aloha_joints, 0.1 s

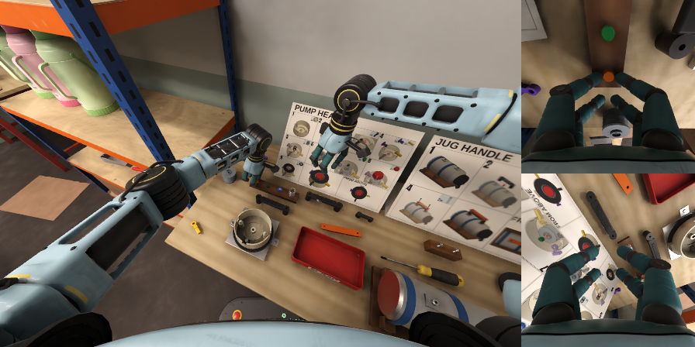R joints 113 44 -115 97 -75 80 104, 498 -203 194, 0 0 -100, -56 83 1, 23, tips 19 -20 131, 19 19 131, -19 19 131, -19 -19 131. L joints 68 -1 -77 46 59 -86 22, 568 30 32, 5 11 -99, -91 42 0, 16, tips 19 18 131, 19 -15 131, -19 -12 131, -19 12 131. Torso joints 722. Base. Camera 131 -2 597, 63 0 -77, 0 -100 0
[1.193, -0.013, -1.349, 0.807, 1.032, -1.508, 0.380, 0.15, 0.019, 0.018, 0.131, 0.019, -0.015, 0.131, -0.019, -0.012, 0.131, -0.019, 0.012, 0.131, 1.964, 0.766, -2.003, 1.689, -1.305, 1.391, 1.812, 0.21, 0.019, -0.020, 0.131, 0.019, 0.019, 0.131, -0.019, 0.019, 0.131, -0.019, -0.019, 0.131, 0.722, 0.000, 0.000, 0.000]

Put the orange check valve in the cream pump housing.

[1.192, -0.015, -1.351, 0.804, 1.031, -1.509, 0.378, 0.07, 0.019, 0.012, 0.130, 0.019, -0.010, 0.129, -0.019, -0.008, 0.129, -0.019, 0.008, 0.129, 1.965, 0.766, -2.002, 1.689, -1.304, 1.391, 1.812, 0.21, 0.019, -0.020, 0.130, 0.019, 0.020, 0.131, -0.019, 0.020, 0.131, -0.019, -0.020, 0.131, 0.722, 0.000, 0.000, 0.000]
